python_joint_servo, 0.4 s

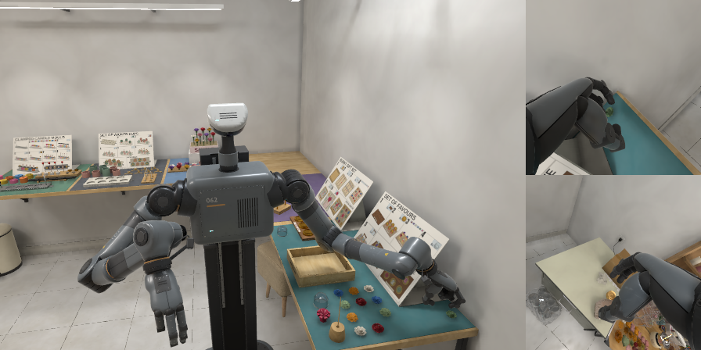R joints 18 48 -13 144 42 -100 40, 469 -190 262, -1 -1 -100, 98 21 -1, 63, tips 17 7 124, 27 86 125, 6 86 125, -13 40 66. L joints -8 31 24 104 2 -87 56, 391 632 87, 0 -1 -100, -26 -97 1, 25, tips 17 -18 108, 27 -75 109, 6 -44 75, -13 -40 66. Torso joints 696. Base. Camera 1108 -110 871, -92 20 -35, 21 98 -1
right.servo_j([0.311, 0.835, -0.218, 2.510, 0.729, -1.753, 0.697])
right.gripper.move(0.063)
right.move_thumb(0.017, 0.007, 0.124)
right.move_index(0.027, 0.086, 0.125)
right.move_middle(0.006, 0.086, 0.125)
right.move_ring(-0.013, 0.040, 0.066)
left.servo_j([-0.144, 0.545, 0.423, 1.813, 0.040, -1.513, 0.975])
left.gripper.move(0.025)
left.move_thumb(0.017, -0.018, 0.108)
left.move_index(0.027, -0.075, 0.109)
left.move_middle(0.006, -0.044, 0.075)
left.move_ring(-0.013, -0.040, 0.066)
torso.move(0.696)
base.move(0.000, 0.000, 0.000)

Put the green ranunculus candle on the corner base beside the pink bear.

right.move_index(0.027, 0.087, 0.125)
left.servo_j([-0.041, 0.530, 0.419, 1.680, -0.098, -1.621, 1.182])
left.move_index(0.026, -0.075, 0.109)
left.move_middle(0.006, -0.044, 0.074)
left.move_ring(-0.013, -0.041, 0.067)
base.move(0.000, 0.000, -0.001)
